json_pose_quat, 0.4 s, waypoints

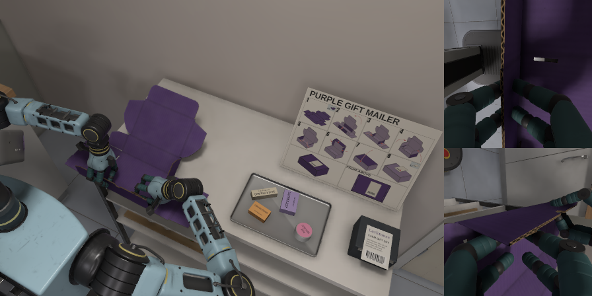R 369 -38 42, -1 79 -62, 0 62 79, 9, tips 19 -13 131, 19 12 131, -19 13 131, -19 -13 131. L 346 99 40, -21 -1 -98, 98 0 -21, 0, tips 18 -1 128, 19 -13 129, -19 -14 129, -19 -2 127. Base. Camera -44 -490 1029, 56 24 -80, 44 -90 3
{"right": {"position": [0.369, -0.038, 0.042], "rotation": [0.003, 0.004, -0.899, -0.438], "gripper": 0.009, "thumb": [0.019, -0.013, 0.131], "index": [0.019, 0.012, 0.131], "middle": [-0.019, 0.013, 0.131], "ring": [-0.019, -0.013, 0.131]}, "left": {"position": [0.346, 0.099, 0.040], "rotation": [0.070, -0.704, -0.702, 0.076], "gripper": 0.000, "thumb": [0.018, -0.001, 0.128], "index": [0.019, -0.013, 0.129], "middle": [-0.019, -0.014, 0.129], "ring": [-0.019, -0.002, 0.127]}, "base": [0.000, 0.000, 0.000]}

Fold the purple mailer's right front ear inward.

{"right": {"position": [0.379, -0.120, 0.054], "rotation": [0.001, 0.004, -0.894, -0.448], "gripper": 0.034, "thumb": [0.019, -0.021, 0.131], "index": [0.019, 0.030, 0.131], "middle": [-0.019, 0.021, 0.131], "ring": [-0.019, -0.021, 0.131]}, "left": {"position": [0.347, 0.099, 0.039], "rotation": [0.071, -0.703, -0.704, 0.077], "thumb": [0.018, -0.021, 0.115], "index": [0.019, 0.020, 0.107], "middle": [-0.019, 0.019, 0.108], "ring": [-0.019, -0.026, 0.107]}}
